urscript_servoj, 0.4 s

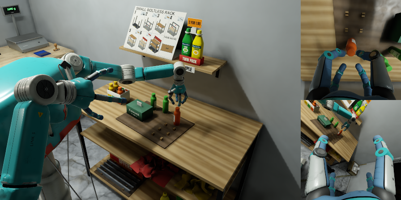R joints 69 40 -18 127 82 -78 110, 373 -33 560, 31 83 -46, 94 -33 4, 126, tips 0 -73 123, 72 0 123, 0 72 123, -72 0 123. L joints 39 51 -5 52 46 -98 8, 498 593 171, 2 0 -100, -93 -38 -2, 39, tips 0 26 123, 26 0 123, 0 -26 123, -26 0 123. Torso joints 563. Base. Camera 675 -564 905, -25 81 -52, 96 28 -1
servoj([1.1973, 0.6973, -0.3146, 2.2196, 1.4362, -1.3528, 1.9282]) # right
rq_move(0) # right
set_thumb([0.000, -0.073, 0.123]) # right
set_index([0.072, 0.000, 0.123]) # right
set_middle([0.000, 0.072, 0.123]) # right
set_ring([-0.072, 0.000, 0.123]) # right
servoj([0.6858, 0.8953, -0.0881, 0.9134, 0.8090, -1.7084, 0.1323]) # left
rq_move(177) # left
set_thumb([0.000, 0.026, 0.123]) # left
set_index([0.026, 0.000, 0.123]) # left
set_middle([0.000, -0.026, 0.123]) # left
set_ring([-0.026, 0.000, 0.123]) # left
set_torso([0.563])
set_base([0.000, 0.000, 0.0000])

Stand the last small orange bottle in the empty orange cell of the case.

servoj([0.6752, 0.8897, -0.0877, 0.9099, 0.8070, -1.6939, 0.1296]) # left
rq_move(176) # left
set_middle([0.000, -0.025, 0.123]) # left
set_ring([-0.025, 0.000, 0.123]) # left
set_base([0.000, 0.000, -0.0002])
